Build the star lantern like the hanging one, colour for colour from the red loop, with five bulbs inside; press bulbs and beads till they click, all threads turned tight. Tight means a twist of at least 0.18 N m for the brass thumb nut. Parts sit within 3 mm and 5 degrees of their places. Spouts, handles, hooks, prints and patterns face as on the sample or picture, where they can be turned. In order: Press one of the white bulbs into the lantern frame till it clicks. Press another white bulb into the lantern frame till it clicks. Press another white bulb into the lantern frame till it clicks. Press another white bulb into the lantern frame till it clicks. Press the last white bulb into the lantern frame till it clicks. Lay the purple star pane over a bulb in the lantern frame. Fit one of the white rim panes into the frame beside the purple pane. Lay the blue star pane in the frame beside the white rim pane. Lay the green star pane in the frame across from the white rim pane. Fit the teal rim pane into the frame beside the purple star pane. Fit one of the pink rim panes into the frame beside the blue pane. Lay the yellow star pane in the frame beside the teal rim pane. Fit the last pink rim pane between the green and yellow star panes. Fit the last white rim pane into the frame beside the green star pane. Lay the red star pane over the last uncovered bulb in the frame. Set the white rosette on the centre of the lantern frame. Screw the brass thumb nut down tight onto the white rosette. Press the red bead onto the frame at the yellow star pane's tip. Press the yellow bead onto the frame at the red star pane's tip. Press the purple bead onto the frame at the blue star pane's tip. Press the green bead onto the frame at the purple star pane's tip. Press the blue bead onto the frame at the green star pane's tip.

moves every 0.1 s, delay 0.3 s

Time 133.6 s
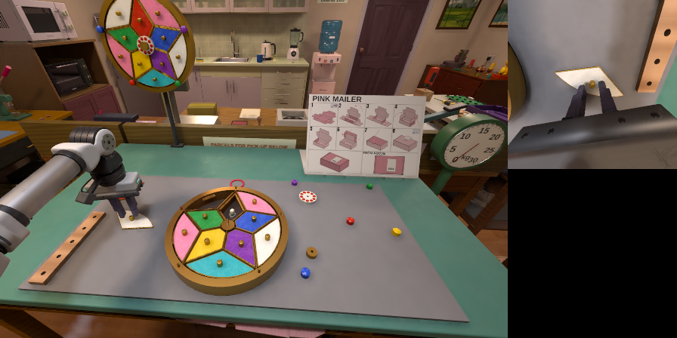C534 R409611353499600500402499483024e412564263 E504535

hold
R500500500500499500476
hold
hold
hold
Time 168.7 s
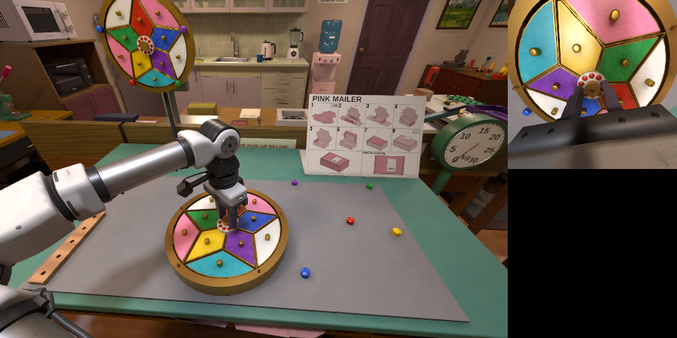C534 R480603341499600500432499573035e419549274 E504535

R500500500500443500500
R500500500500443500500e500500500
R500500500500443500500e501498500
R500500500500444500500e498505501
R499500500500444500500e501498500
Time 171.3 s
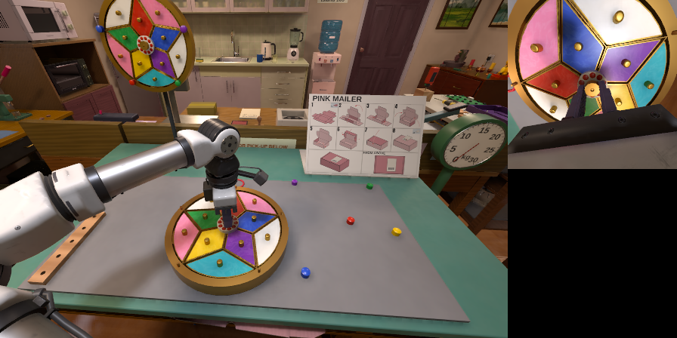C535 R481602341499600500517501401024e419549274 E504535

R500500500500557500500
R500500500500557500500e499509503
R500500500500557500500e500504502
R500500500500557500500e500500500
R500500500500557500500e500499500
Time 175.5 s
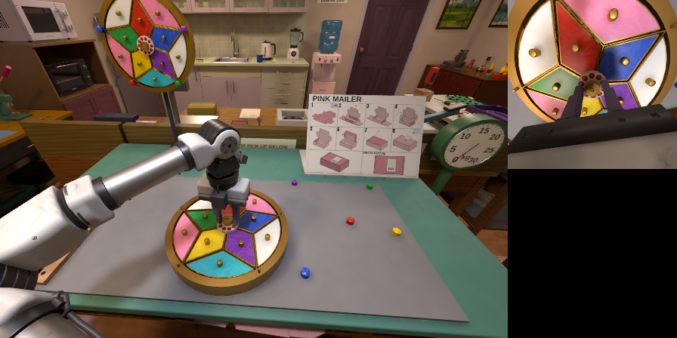C534 R481603341499600500599501489035e417559278 E504535

R500500500500444500500e503486495
R500500500500444500500e501493497
R500500500500443500500e501495498
R500499500500443500500e500500500
R500500500501444500500e500499498
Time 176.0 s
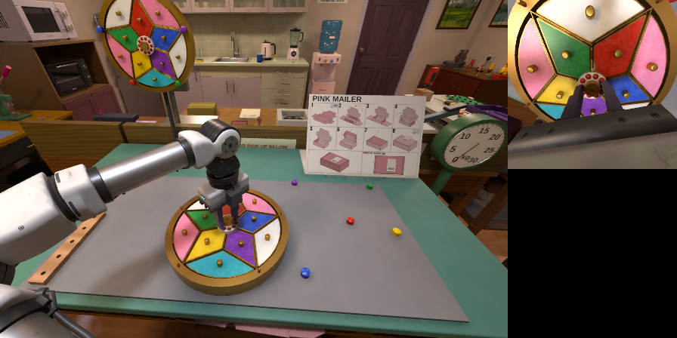C534 R481603341499600500572501570035e419550275 E504535

R500500500501444500500e499503500
R500500500500443500500e499500499
R500500500500443499500e499504501
R500500500500444500500
R500500500500444500500e500501500
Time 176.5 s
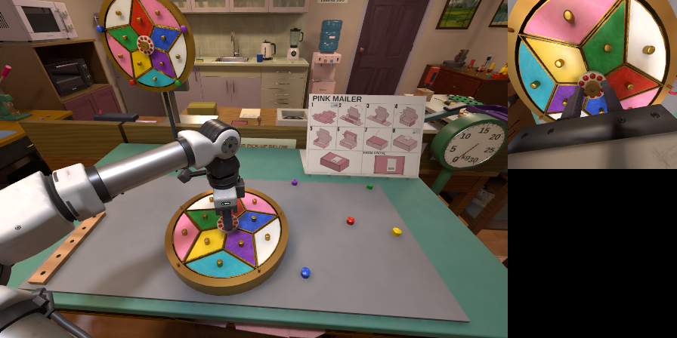C534 R481603341499600500472499596035e419549274 E504535

R500500500500444500500e501498500
R500500500500443500500e498506502
R500500500500443500500e500498499
R501500500501444500500e499504501
R500500500500444500500e501498499
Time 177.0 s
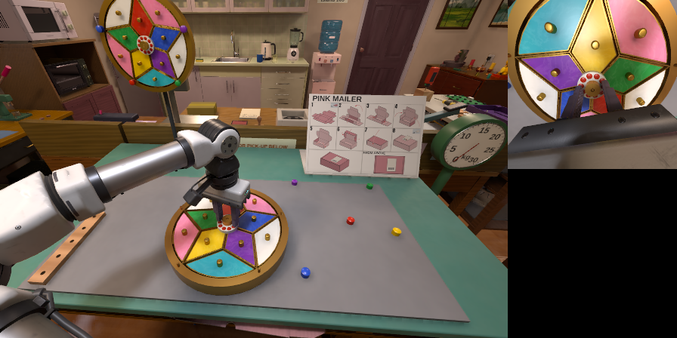C535 R481603341499600500405499530035e419549274 E504535

R500500500500443500500e500500500
R499500500500447500500e500500500
R500500500500465500500
hold
hold
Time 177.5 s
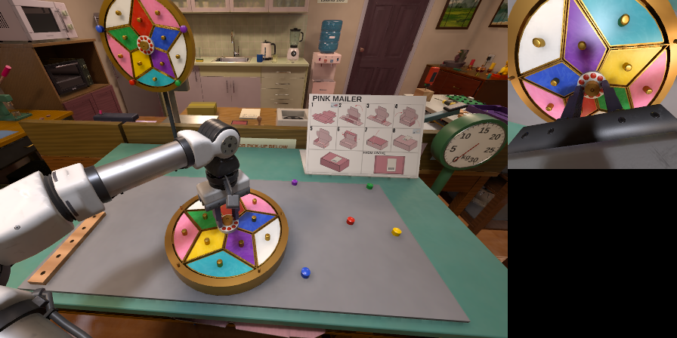C535 R481603341499600500416499445035e419549274 E504535

R500500500500500500496
hold
hold
hold
R500500500500500500496
hold
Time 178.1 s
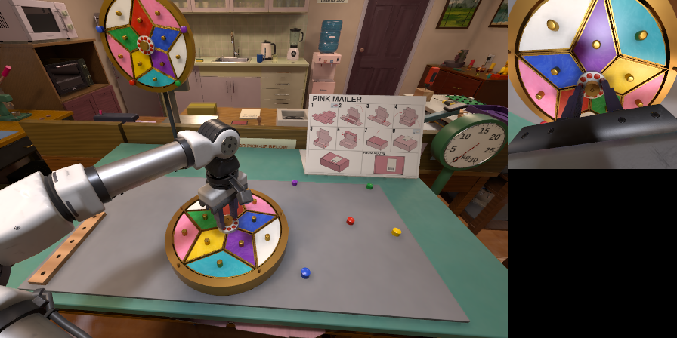C535 R481603341499600500437500422033e419549274 E504535

R500500500500500500496
hold
R500500500500500500496
hold
R500500500500504500496
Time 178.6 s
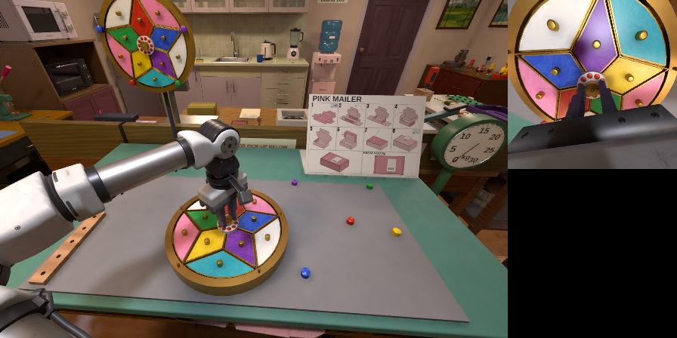C535 R481603341499600500437500422024e419549274 E504535

R500500500500522500500
R500500500500542500500
R500500500500554500500
R500500500500556500500
R500500500500556500500
R500500500500556500500e498512504
R500500500500557500500e500504502
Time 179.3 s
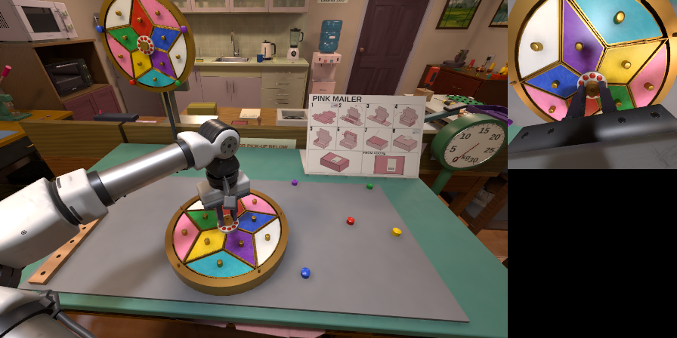C535 R481603341499600500413499451024e418554276 E504535

R500500500500557500500e500502501
R500500500500556500500e500498499
R500500500500556500500
R500500500500557500500e500496498
R500500500500557500500
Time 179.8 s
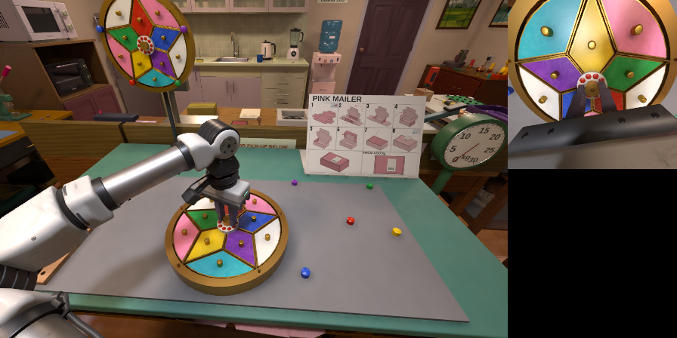C534 R481603341499600500411499545024e417560278 E504535

R500500500500556500500e500500500
R500500500500556500500e500498499
R500500500500557500500
R500500500500557500500e500498499
R500500500500556500500e500500500
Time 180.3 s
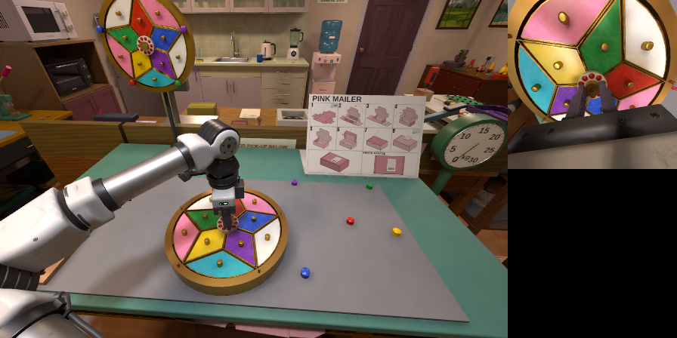C534 R480603341499600500488500599024e417560278 E504535

R500500500500556500500e501494498
R500500500500557500500e500499499
R500500500500557500500
R500500500500556500500e500500500
R500500500500556500500e500499500
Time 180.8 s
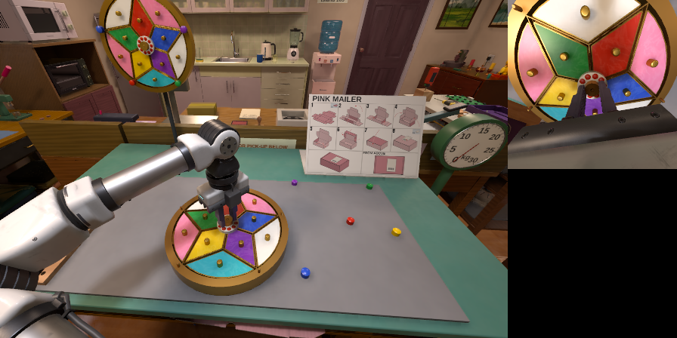C535 R480603341499600500582501558024e417560278 E504535

R500500500500556500500
R500500500500553500500
R500500500500535500500
R500500500500515500500
hold
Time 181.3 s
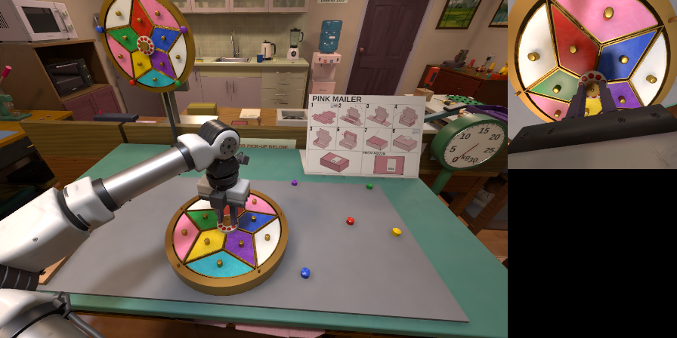C534 R480603341499600500596501474024e417561278 E504535

hold
R500500500500500500511
hold
hold
hold
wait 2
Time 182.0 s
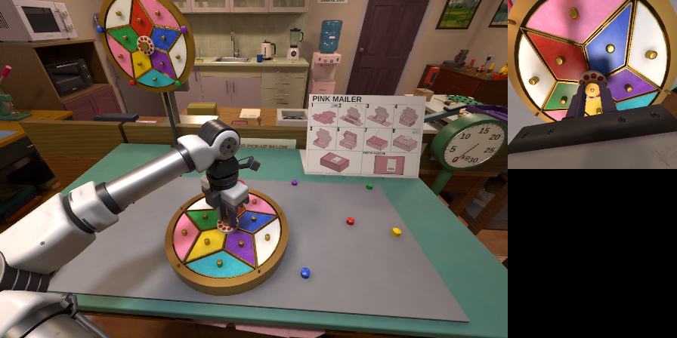C535 R481603341499600500578501437024e417565280 E504535

R500500500500496500500
R500500500500478500500
R500500500500458500500
R500500500500446500500e502479492
R500500500500444500500
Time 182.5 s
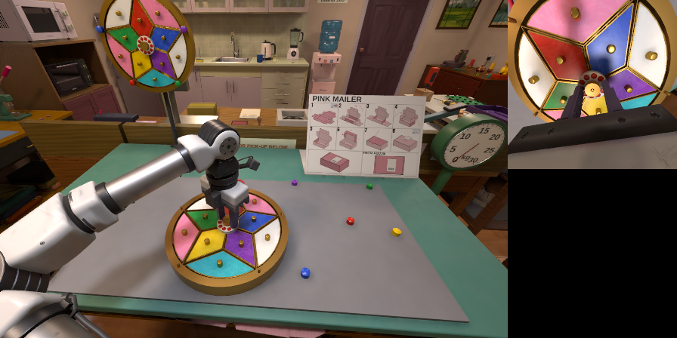C535 R481603341499600500580501440035e417565280 E504535

R500500500500443500500
R500500500500443500500
R500500500500444500500
R500500500500444500500e503487496
R500500500500443500500e501493497
